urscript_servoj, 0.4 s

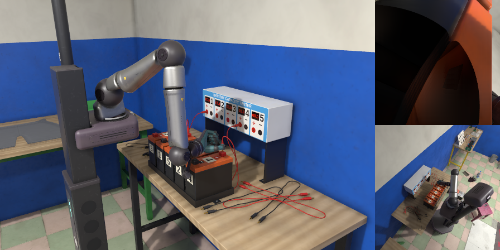R joints 63 63 -8 108 -82 -96 -74, 416 -312 1037, 93 -35 -7, 35 93 8, 0, tips 17 37 105, 19 56 108, 6 45 62, -10 43 56, -22 42 51. Torso joints 828. Base. Camera -305 -1214 1502, 49 81 -32, 85 -52 -2
servoj([1.0993, 1.1008, -0.1448, 1.8877, -1.4330, -1.6679, -1.2930])
rq_move(255)
set_thumb([0.017, 0.037, 0.105])
set_index([0.019, 0.056, 0.108])
set_middle([0.006, 0.045, 0.062])
set_ring([-0.010, 0.043, 0.056])
set_little([-0.022, 0.042, 0.051])
set_torso([0.828])
set_base([0.000, 0.000, 0.0000])

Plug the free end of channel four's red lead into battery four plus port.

servoj([1.1250, 1.1959, -0.1185, 1.8302, -1.4284, -1.7119, -1.2821])
set_thumb([0.021, 0.058, 0.093])
set_index([0.024, 0.033, 0.088])
set_little([-0.021, 0.041, 0.051])
set_base([0.000, 0.000, 0.0001])
